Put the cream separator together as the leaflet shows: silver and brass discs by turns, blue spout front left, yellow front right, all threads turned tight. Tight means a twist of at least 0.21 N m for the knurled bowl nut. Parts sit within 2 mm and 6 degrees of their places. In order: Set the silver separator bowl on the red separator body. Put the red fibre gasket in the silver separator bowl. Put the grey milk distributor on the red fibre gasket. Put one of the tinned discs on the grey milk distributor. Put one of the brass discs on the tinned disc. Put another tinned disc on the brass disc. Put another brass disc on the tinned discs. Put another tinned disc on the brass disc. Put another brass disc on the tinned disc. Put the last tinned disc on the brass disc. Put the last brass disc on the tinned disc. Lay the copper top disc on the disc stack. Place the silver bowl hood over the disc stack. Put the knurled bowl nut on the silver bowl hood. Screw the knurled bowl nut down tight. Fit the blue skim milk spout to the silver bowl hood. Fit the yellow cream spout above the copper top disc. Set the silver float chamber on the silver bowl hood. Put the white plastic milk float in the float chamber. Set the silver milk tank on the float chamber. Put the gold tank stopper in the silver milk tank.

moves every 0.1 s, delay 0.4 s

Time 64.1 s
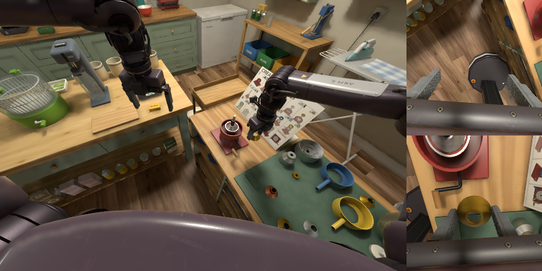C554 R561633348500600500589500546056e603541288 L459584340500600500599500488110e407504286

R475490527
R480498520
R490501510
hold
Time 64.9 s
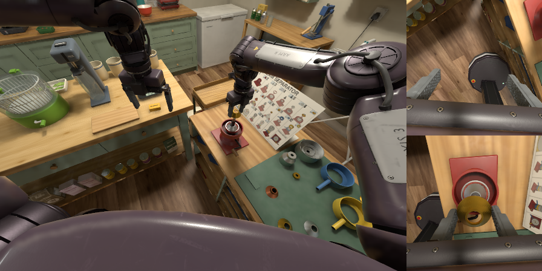C554 R541621370500600500588500547056e569535301 L459584340500600500599500488110e407504285

R501501498
hold
hold
hold
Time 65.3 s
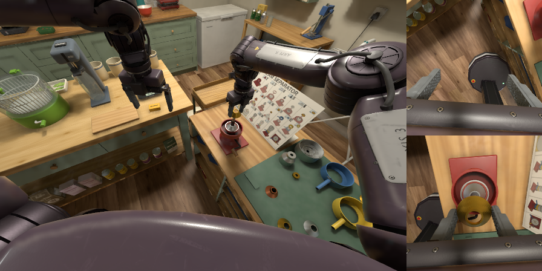C554 R541621370500600500588500547056e569535301 L459584340500600500599500488110e407504285

R502503498
R501510498
R501522498
R501530498
R501527498
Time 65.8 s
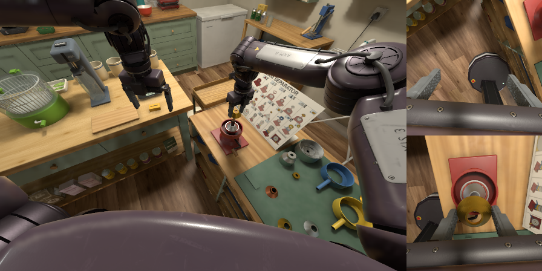C554 R541622370500600500588500547056e569535301 L459584340500600500599500488110e407504285

R501519498
R501515498
R501515498
R501516498
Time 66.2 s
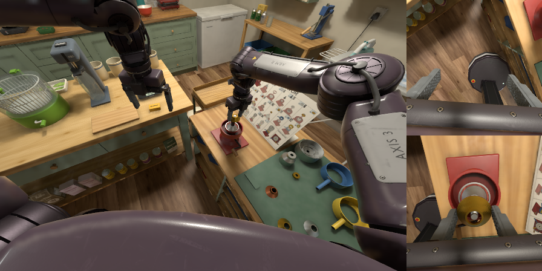C554 R541631370500600500588500547056e569540303 L459584340500600500599500488110e407504286

R501515498
R501511499
R501507498
R500504497
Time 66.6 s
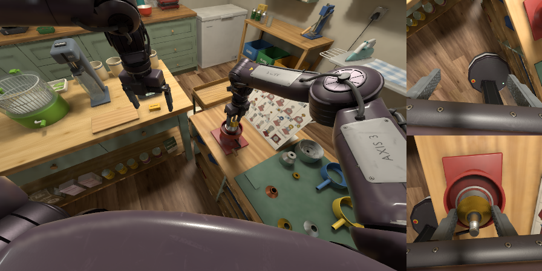C554 R541639370500600500589500547056e568545303 L459584340500600500599500488110e407504285

R500501498
R501500498
hold
hold
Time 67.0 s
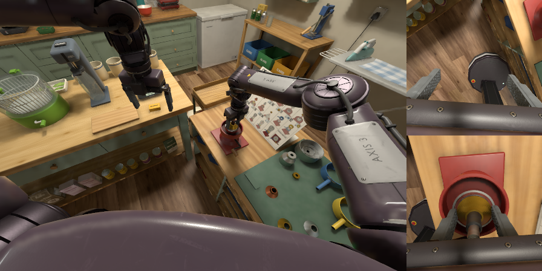C554 R541645370500600500588500547056e567549303 L459584340500600500599500488110e407504285

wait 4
R501498498
hold
hold
hold
R501499497500500500511
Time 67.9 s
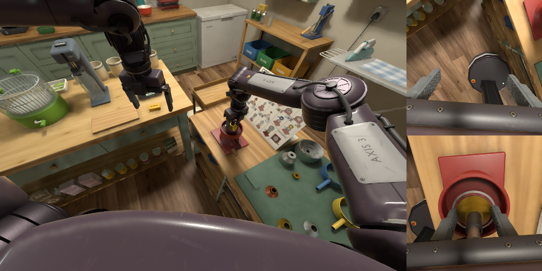C554 R541645370500600500588500547056e567549304 L459584340500600500599500488110e407504285

hold
hold
hold
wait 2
R501494497
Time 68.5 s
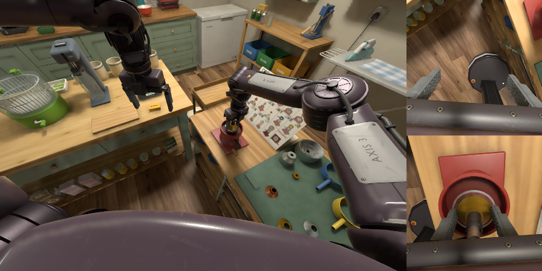C554 R541645370500600500588500547060e567549304 L459584340500600500599500488110e407504285

R502485495
R508484487e516484496
R517493475
R524501464
R527506457
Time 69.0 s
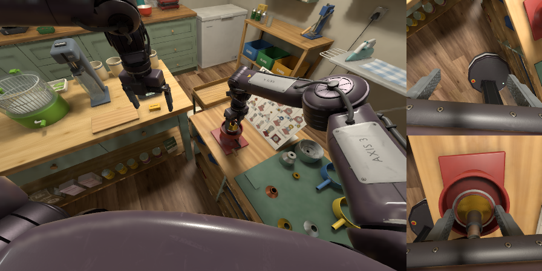C554 R541644369500600500588500547067e568548303 L459584340500600500599500488110e407504285

R528508454
R529509453
R529509453500500500505e539499475
R528509454e536499473
